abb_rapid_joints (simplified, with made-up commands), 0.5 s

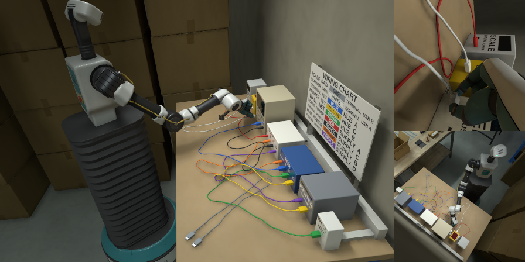R joints 38 11 66 32 -51 -86, 701 -308 887, 61 -35 -71, 51 86 1, 4, tips 14 34 124, 15 60 126, 6 45 63, -10 43 56, -22 42 51. Torso joints 370. Base. Camera -238 -1290 1658, 42 73 -53, 83 -56 -10
MoveAbsJ [38.1,11.2,66.1,31.9,-51.1,-85.5], v10, fine, tool0;
g_MoveTo 3.9;
Set_thumb [14.0,33.8,124.4];
Set_index [15.4,60.2,126.1];
Set_middle [6.5,45.1,62.8];
Set_ring [-10.1,43.0,55.7];
Set_little [-21.9,41.7,50.6];
Set_torso [370.2];
Set_base [0.0,0.0,0.0];

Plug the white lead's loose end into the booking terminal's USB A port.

MoveAbsJ [40.2,11.4,62.4,33.1,-49.8,-86.8], v30, fine, tool0;
g_MoveTo 0.0;
Set_thumb [16.6,51.8,118.4];
Set_index [18.4,42.2,119.1];
Set_middle [6.4,44.7,62.6];
Set_ring [-10.2,43.3,55.5];
Set_little [-21.5,41.6,50.9];
Set_base [0.2,0.1,0.0];
